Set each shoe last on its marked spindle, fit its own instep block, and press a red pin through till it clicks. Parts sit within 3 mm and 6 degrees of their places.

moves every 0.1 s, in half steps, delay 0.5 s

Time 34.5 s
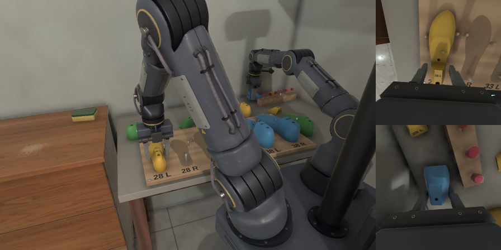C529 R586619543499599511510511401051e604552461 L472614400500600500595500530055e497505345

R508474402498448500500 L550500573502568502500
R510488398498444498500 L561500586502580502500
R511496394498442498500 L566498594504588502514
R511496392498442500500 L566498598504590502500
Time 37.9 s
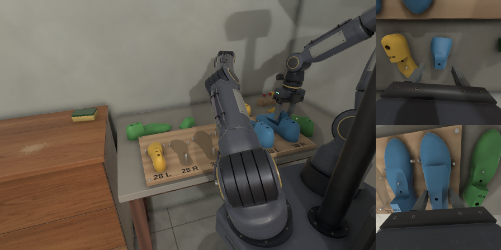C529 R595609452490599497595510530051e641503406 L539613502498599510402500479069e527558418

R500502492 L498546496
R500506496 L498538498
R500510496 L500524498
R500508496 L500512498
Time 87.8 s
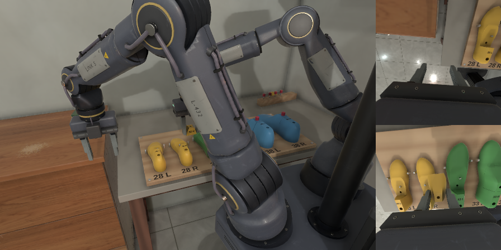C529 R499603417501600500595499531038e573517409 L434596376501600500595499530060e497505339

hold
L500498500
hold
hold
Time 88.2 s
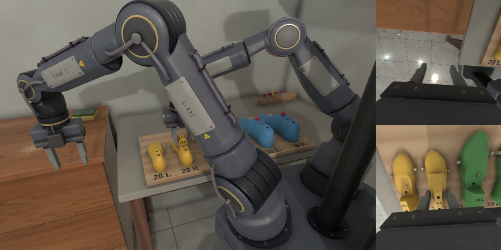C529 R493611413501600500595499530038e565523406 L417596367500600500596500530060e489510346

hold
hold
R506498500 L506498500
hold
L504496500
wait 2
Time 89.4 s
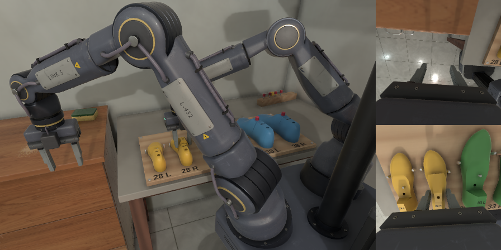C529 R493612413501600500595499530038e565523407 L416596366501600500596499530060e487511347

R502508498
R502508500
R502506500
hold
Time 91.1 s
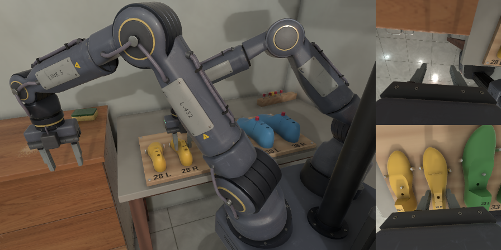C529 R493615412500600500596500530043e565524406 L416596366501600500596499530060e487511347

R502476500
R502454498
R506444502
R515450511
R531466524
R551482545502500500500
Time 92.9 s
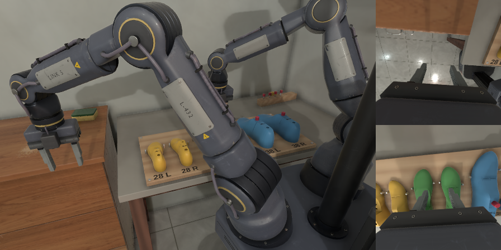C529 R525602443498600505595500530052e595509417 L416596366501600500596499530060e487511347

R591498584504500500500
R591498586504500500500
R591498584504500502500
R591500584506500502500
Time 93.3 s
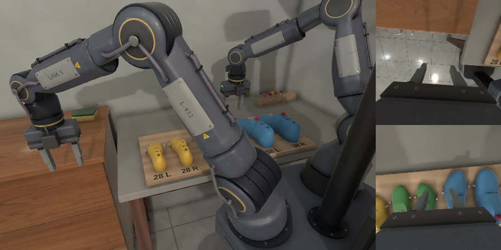C529 R548602464498600508595500530052e608507421 L416596366501600500596499530060e487511347

R593500586
R593498584504502500500
R595498586504502500500
R593500586506500500500
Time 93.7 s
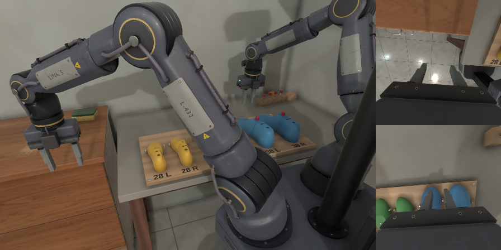C529 R567602483497599511595500530027e617508424 L416596366501600500596499530060e487511347

R589500584
R593498584504500500500
R589498584506500502500
R589498582
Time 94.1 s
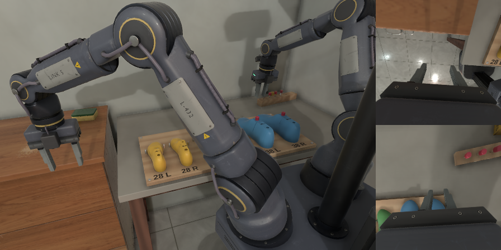C529 R587602501495599514595500530027e623511430 L416596366501600500596499530060e487511347

R582504575504500500500
R565514558504500500500
R544520541
R523520521
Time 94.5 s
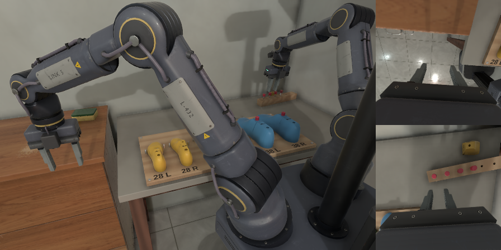C529 R607602520495599516595500530027e627518438 L416596366501600500596500530060e487511347

R510518507502500500500
hold
hold
hold
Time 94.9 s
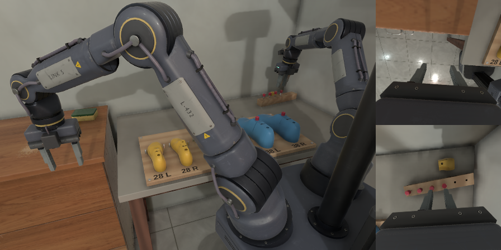C529 R624603536494598519595500530027e631529449 L416596366500600500596500530060e487511347

hold
hold
hold
R500498498
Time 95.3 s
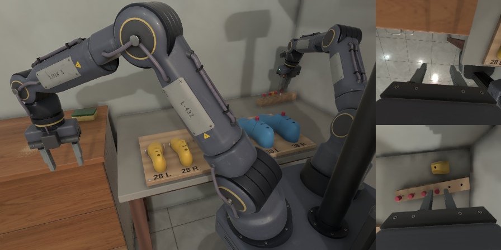C529 R627607539494598519595500530027e633533451 L416596366500600500596500530060e487511347

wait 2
R498500498
R498502498
R498504498
R498506498
R498506498
R500508498
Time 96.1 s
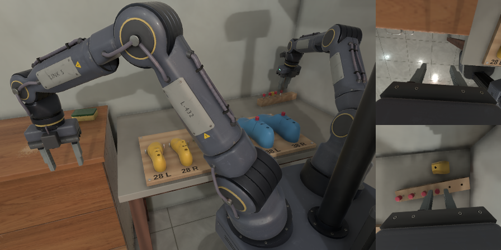C529 R627607539494598520595500530027e632532451 L416596366500600500596500530060e487511347

R500512498
R500514498
R500512498
R502508498
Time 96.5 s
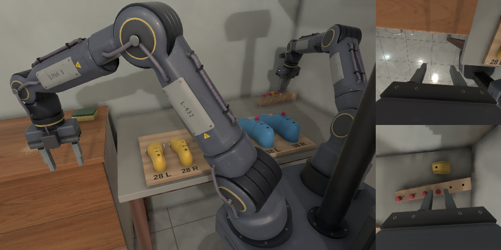C529 R626608539494598520595500530027e632532451 L416596366500600500596500530060e487511347

R502504500
hold
R500498498
hold
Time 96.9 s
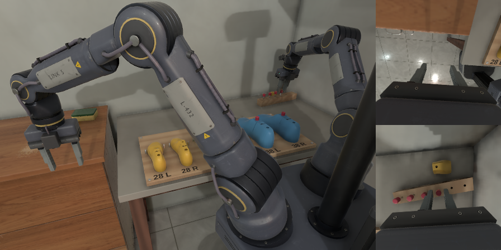C529 R626611539494598520595500530027e632533452 L416596366500600500596500530060e487511347

R500498498502500500473
hold
hold
hold
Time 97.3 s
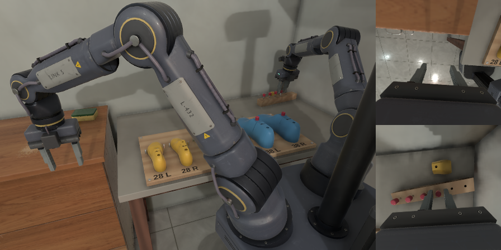C529 R626612539494598520595500530027e632534452 L416596366500600500596500530060e487511347

hold
hold
R502496498
R502488498
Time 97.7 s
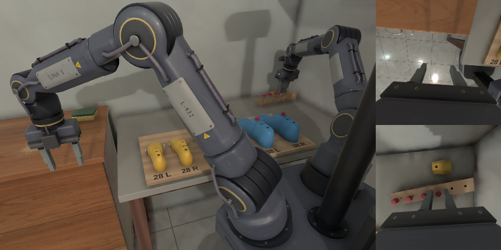C529 R626612539494598520595500530027e632533452 L416596366500600500596500530060e487511347

R500476498
R500456498
R500436498
R495430492
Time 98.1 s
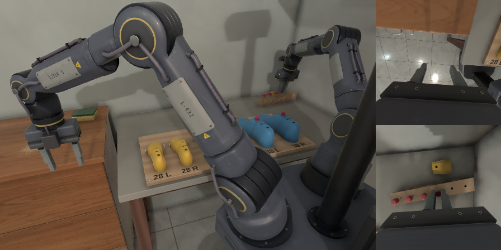C529 R626612539494598520595500530013e632533452 L416596366500600500596500530060e487511347

R485434483
R466456466
R445474447
R426488429
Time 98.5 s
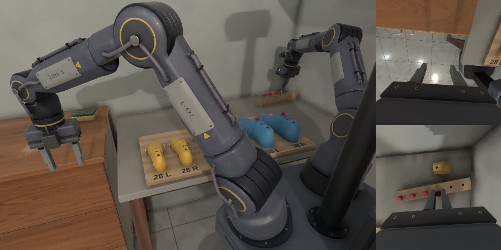C529 R626605539494598520595500530013e632532451 L416596366500600500596500530060e487511347

R415494419
R411498414
R409500412
R409500412
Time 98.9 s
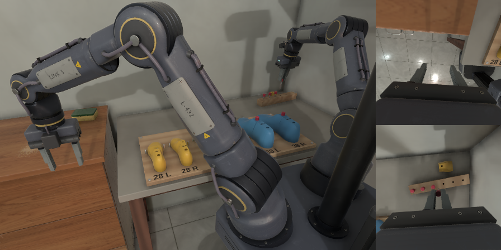C529 R621594534494598520595500530013e631526446 L416596366500600500596500530060e487511347

R411498414
R411498412
R409498412
R409500412
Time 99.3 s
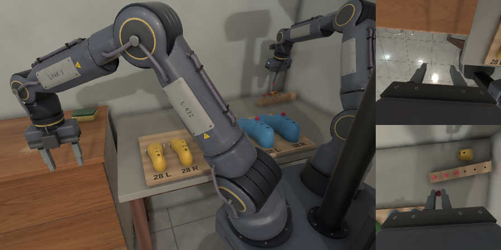C529 R602593516494598521595499530013e628514433 L416596366500600500596500530060e487511347

R413500414
R411498414
R409498412
R409500412
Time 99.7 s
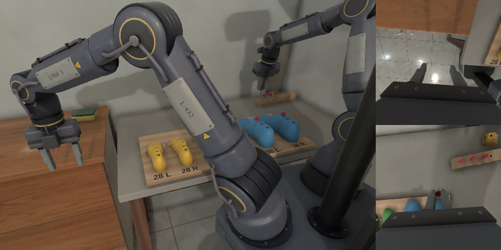C529 R582593497494598521595500530013e625508424 L416596366500600500596500530060e487511347

R411500414
R411500412
R409498412
R411498416
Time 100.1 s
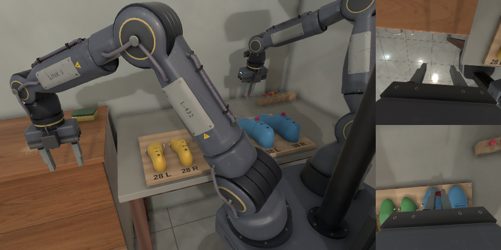C529 R562593478494598521595500530013e620505418 L416596366500600500596500530060e487511347

R413500414
R411500414
R413498414
R411498412
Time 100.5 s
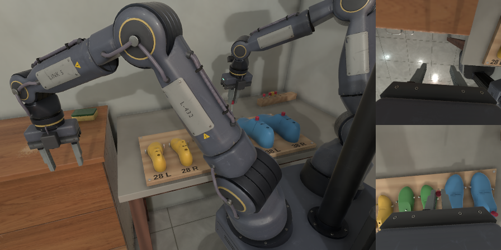C529 R542593459494598521595499530013e611504415 L416596366500600500596500530060e487511347

R411500412
R413500416
R417500421
R432498432
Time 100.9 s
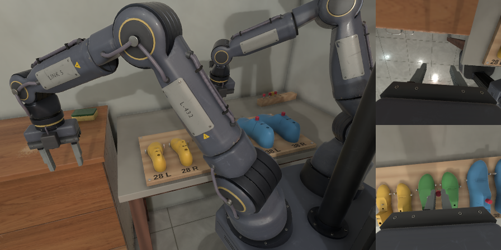C529 R522593441494598521595499530013e598506411 L415596366500600500596500530060e487511347

R451500451
R474502472
R491506489
R498504498
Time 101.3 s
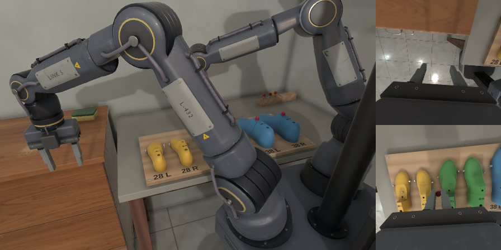C529 R502593422494598520595499530013e582510404 L415596366500600500596500530060e487511347

hold
hold
hold
hold
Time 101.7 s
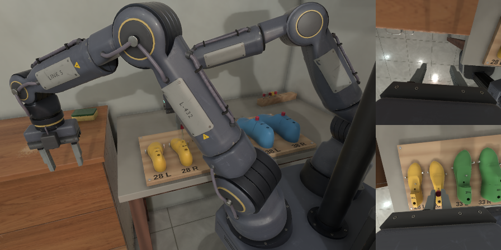C529 R493594413494598520595499530013e572515399 L415596366501600500596500530060e487511347

hold
R506498500
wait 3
R502502500
R504506500498500500500
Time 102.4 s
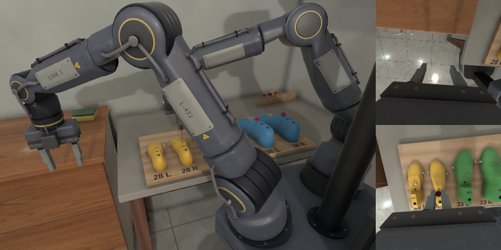C529 R493594413494598520595500530013e572515398 L416596366501600500596499530060e487511347

R504508500
R502508498
R502508498
R504508498
hold
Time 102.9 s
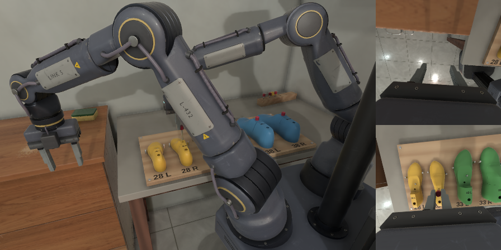C529 R493594413494598520595500530013e572515399 L416596366501600500596499530060e487511347

hold
hold
R502508500e496506508
R502522500e492508507
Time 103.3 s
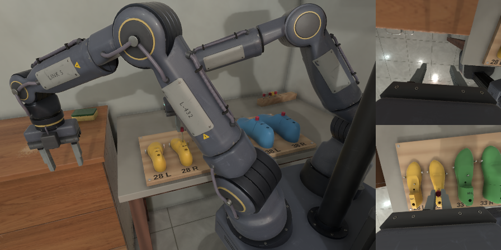C529 R493596413494598519595500530013e571516399 L416596366501600500596499530060e487511347

R502530498e490508503
R502532498
R502536500
R502538500
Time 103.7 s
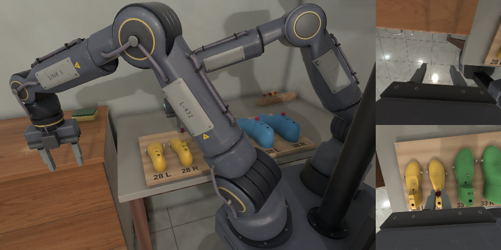C529 R493597413494598519595500530013e571516399 L416596366501600500596499530060e487511347

R502542500
R502538500
R502530500
R502534500
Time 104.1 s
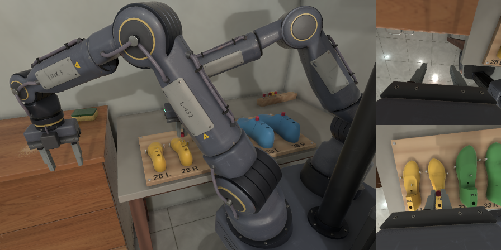C529 R493602413494598520595500530013e570517400 L416596366500600500596500530060e487511347

hold
hold
hold
R502516500
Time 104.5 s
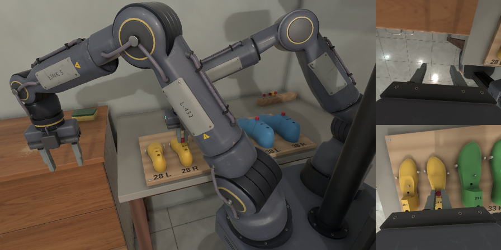C529 R493607413494598520595500530013e568518400 L416596366500600500596500530060e487511347

R502502500498500500512
R502500500
hold
hold
hold
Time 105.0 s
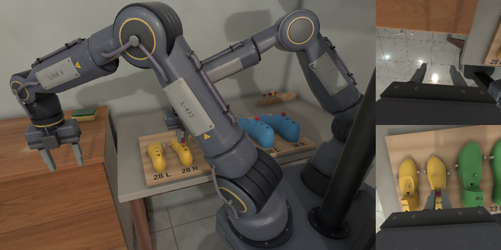C529 R493608413494598520595500530013e568518400 L416596366500600500596500530060e486512347

R504498498500500500500
R504496498
R502488500
R502478500
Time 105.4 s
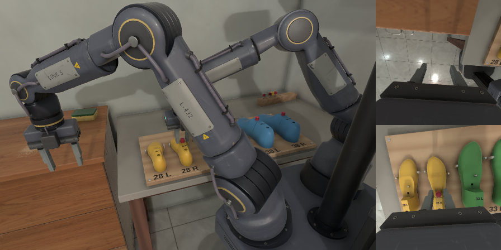C529 R493608413494598520595500530025e568518400 L415596366501600500596499530060e487512347

R502466500
R506460502
R519470515
R536486530
R557496554
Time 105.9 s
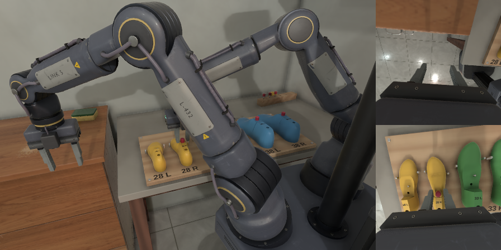C529 R493607413494598520595500530025e569518400 L415596366501600500596499530060e487511347

R574498571
R587498582
R589498582
R593500586
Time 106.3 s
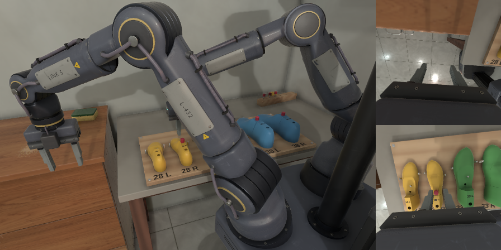C529 R496600416494598520595500530025e572516401 L415596366501600500596499530060e487511347

R593500588
R591498586
R591498586
R591498586
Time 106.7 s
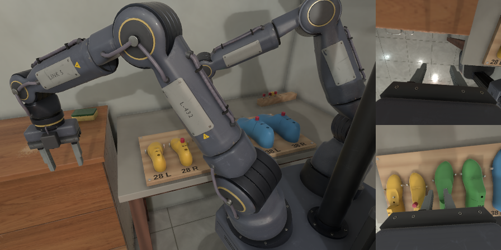C529 R511600431494598520595500530025e584510407 L416596366501600500596499530060e487511347

R591498586
R591498586
R591500586
R591500586
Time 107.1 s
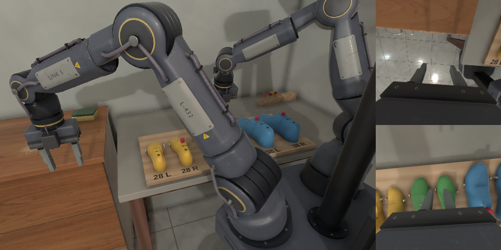C529 R531600450493598519595500530025e598507414 L416596366501600500596499530060e487511347

R591498586
R591498586
R591498584
R589500584
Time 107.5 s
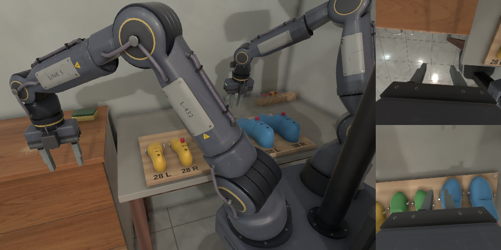C529 R550600469494598519595500530025e611506419 L416596366501600500596499530060e487511347

R593500588
R591500588
R591498586
R591498584
